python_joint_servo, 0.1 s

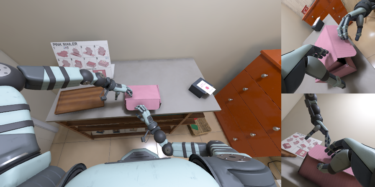R joints 17 35 91 106 -59 -6 -134, 400 -1 884, 64 65 -40, 54 -1 84, 36, tips 13 15 104, 17 63 105, 3 64 105, -11 64 102. L joints 115 29 39 100 9 -21 -88, 484 77 935, -5 -3 -100, -22 98 -2, 81, tips 12 11 103, 18 -87 105, 3 -89 105, -10 -90 102. Torso joints 774. Base. Head -4 56. Camera 125 -6 1495, 56 -4 -83, -7 -100 0
right.servo_j([0.288, 0.608, 1.588, 1.843, -1.021, -0.111, -2.337])
right.gripper.move(0.036)
right.move_thumb(0.013, 0.015, 0.104)
right.move_index(0.017, 0.063, 0.105)
right.move_middle(0.003, 0.064, 0.105)
right.move_ring(-0.011, 0.064, 0.102)
left.servo_j([2.000, 0.514, 0.676, 1.745, 0.162, -0.362, -1.530])
left.gripper.move(0.081)
left.move_thumb(0.012, 0.011, 0.103)
left.move_index(0.018, -0.087, 0.105)
left.move_middle(0.003, -0.089, 0.105)
left.move_ring(-0.010, -0.090, 0.102)
torso.move(0.774)
base.move(0.000, 0.000, 0.000)
head.move(-0.070, 0.976)

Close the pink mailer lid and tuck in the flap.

right.servo_j([0.239, 0.621, 1.580, 1.895, -1.037, -0.133, -2.393])
right.move_ring(-0.012, 0.063, 0.102)
left.servo_j([2.055, 0.583, 0.640, 1.714, 0.172, -0.465, -1.555])
left.gripper.move(0.080)
left.move_thumb(0.012, 0.011, 0.104)
left.move_index(0.018, -0.090, 0.104)
left.move_middle(0.003, -0.090, 0.105)
torso.move(0.775)
